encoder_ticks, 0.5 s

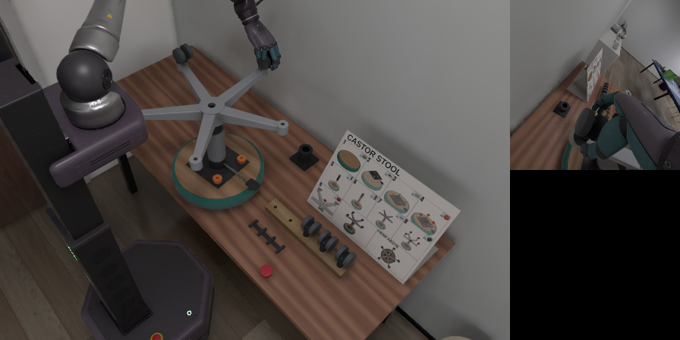R joints -39 76 -55 64 18 63 97, 657 22 401, 3 -1 -100, -3 -100 1, 66, tips 15 6 124, 24 87 125, 6 87 126, -10 41 64, -22 40 58. Torso joints 923. Base. Camera -189 -859 1307, 43 47 -77, 75 -67 1
1604,2908,1425,2776,2252,2763,3148,66,15,6,124,24,87,125,6,87,126,-10,41,64,-22,40,58,923,0,0,2048

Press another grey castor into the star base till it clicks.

1601,2890,1419,2779,2246,2775,3141,65,15,6,124,24,87,125,6,87,125,-10,41,65,-21,39,60,923,0,0,2048
